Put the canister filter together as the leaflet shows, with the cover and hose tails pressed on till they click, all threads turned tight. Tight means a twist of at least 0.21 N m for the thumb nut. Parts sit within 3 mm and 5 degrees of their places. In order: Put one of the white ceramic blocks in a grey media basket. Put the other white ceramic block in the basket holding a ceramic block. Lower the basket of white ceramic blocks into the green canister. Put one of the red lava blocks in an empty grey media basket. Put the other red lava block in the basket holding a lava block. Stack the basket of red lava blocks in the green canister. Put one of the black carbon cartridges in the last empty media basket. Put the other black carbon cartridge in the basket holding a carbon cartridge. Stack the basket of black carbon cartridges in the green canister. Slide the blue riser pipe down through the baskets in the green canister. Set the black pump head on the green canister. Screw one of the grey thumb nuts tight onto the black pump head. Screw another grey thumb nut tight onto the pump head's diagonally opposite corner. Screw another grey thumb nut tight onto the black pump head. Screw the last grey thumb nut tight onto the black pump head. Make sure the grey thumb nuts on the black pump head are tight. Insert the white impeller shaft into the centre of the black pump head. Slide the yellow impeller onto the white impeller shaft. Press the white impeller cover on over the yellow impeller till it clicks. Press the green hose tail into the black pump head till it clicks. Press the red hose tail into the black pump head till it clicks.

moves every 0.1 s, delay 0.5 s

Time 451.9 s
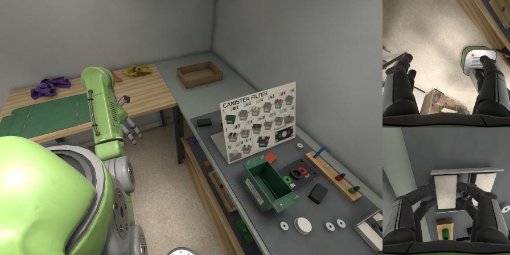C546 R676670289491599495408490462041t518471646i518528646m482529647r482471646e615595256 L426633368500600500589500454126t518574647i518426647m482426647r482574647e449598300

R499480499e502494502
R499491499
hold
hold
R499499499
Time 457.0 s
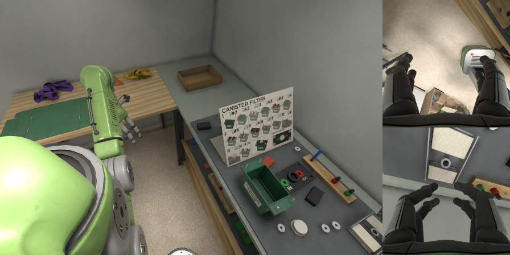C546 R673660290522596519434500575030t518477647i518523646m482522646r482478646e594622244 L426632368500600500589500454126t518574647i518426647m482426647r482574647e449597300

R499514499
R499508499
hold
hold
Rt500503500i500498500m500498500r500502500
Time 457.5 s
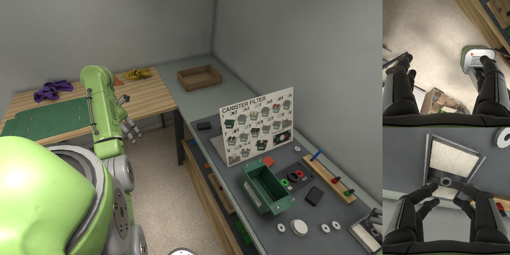C546 R670672287522596519434500575030t518477647i518523646m482522646r482478646e589627241 L426632368500600500589500454126t518574647i518426647m482426647r482574647e449597300

Rt500505500i500495500m500495500r500505500
hold
Rt500505500i500495500m500495500r500505500
Rt500505500i500495500m500495500r500505500
Rt500499500i500500501m500495500r500505500
Rt500499500i500500499m500495500r500505500
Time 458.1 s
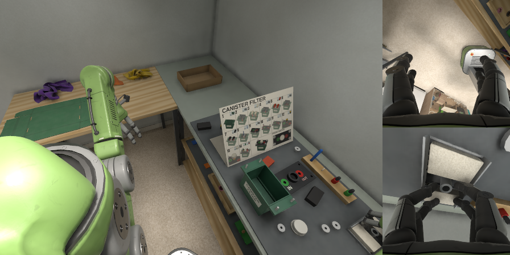C546 R670676287522596519434500575029t518478647i518523646m482522646r482478646e588628241 L426632368500600500589500454126t518574647i518426647m482426647r482574647e449597300

Ri500500499m500495500r500505500
Rm500495500r500505500
Rm500495500r500505500
Rm500495500r500505500
Rm500495500r500505500
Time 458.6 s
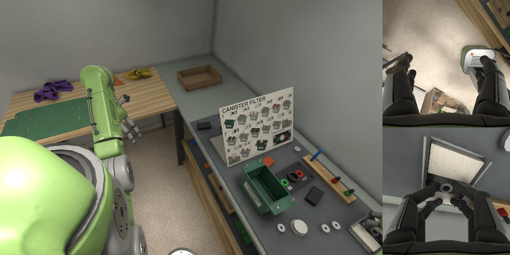C546 R670675287522596519434500575020t518483647i518518647m482515646r482485647e588628241 L426632368500600500589500454126t518574647i518426647m482426647r482574647e449597300

Rt500504499i500496499m500497499r500503499
Rt500506498i500494498m500496497r500505497
Rm500495497
hold
Rt500504499i500494499
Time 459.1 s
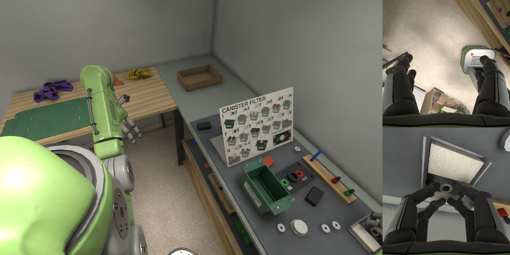C546 R670676287522596519434500575021t518481647i518519646m482508647r482492647e588628241 L426632368500600500589500454126t518574647i518426647m482426647r482574647e449597300

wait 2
R500498499t500508497i500489496m500491496r500509496
R500496499t500512495i500483493m500485493r500515493
R500491499t500515494i500480491m500482490r500518490
R500484499r500518491
R500475499i500480492m500482491
R499467499
R497465501499499500500
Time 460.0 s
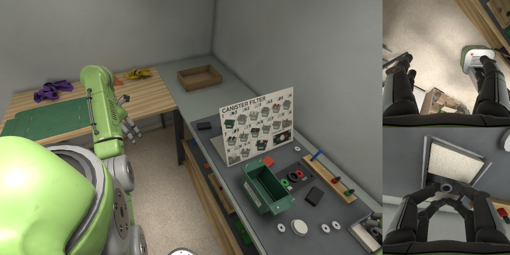C546 R670675287522596519434500575018t518484647i518517647m482506646r482494646e588628241 L426632368500600500589500454126t518574647i518426647m482426647r482574647e449597300

R493468504499497500500
R483474511499491500500
R473480517498486500500
R463479522497482500500
R455477524497479500500
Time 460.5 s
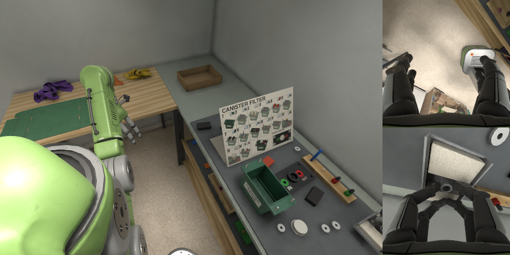C546 R670664287522596519434500575016t518484646i518517646m482505646r482495646e590626241 L426632368500600500589500454126t518574647i518426647m482426647r482574647e449597300

R451476525497478501500
R450477524498479502500
R450478523498478503500
R450480523498475504500
R450482524498470503500
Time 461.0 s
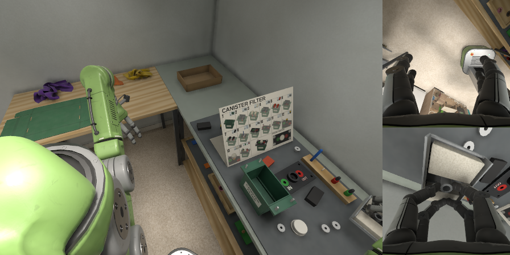C546 R656651296518596520418503557016t518484646i518517646m482505646r482495646e587623244 L426632368500600500589500454126t518574647i518426647m482426647r482574647e449597300

R449484525499466502500
R448487525500464503500
R448490524501464503500
R449493523503465502500
R452496520504467503500
